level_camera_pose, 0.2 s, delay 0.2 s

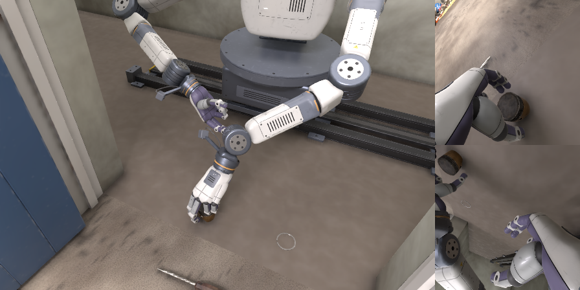R 29 554 740, 76 -17 -62, 18 98 -5, 73, tips 15 3 124, 24 91 125, 6 91 125, -10 40 66, -21 39 60. L -28 708 523, 1 100 0, 66 -1 75, 73, tips 15 -3 125, 24 -90 125, 6 -90 125, -10 -41 64, -22 -40 58. Base. Camera 746, 0 67 74, 100 -1 0
R507639435576483438518598495073t500500500i500500500m500500500r500500500l500500500 L493677381501600500566499575073t500500500i500500500m500500500r500500500l500500500 B500500500

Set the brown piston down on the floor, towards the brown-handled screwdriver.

Ri500501500 L493674381501600500566499575073r500501502l501501502
